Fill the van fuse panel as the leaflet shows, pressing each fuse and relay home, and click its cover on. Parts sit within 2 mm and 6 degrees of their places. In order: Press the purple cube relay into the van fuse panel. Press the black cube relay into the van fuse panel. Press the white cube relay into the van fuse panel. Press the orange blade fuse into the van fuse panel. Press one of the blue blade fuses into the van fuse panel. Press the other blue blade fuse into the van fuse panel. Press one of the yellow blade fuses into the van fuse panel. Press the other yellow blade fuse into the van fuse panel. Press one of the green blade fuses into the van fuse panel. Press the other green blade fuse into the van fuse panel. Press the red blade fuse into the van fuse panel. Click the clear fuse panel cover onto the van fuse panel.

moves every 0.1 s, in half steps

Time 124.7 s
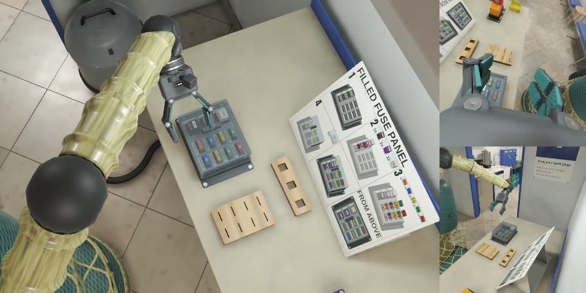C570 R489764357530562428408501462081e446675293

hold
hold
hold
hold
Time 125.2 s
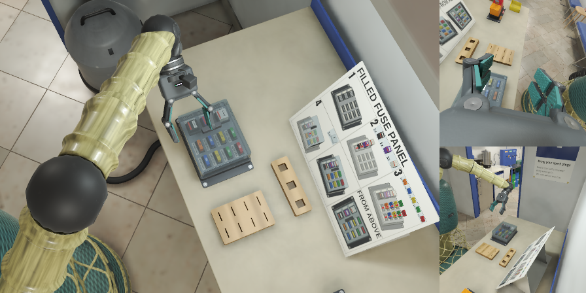C570 R489764357530562428408501462081e446675293

done
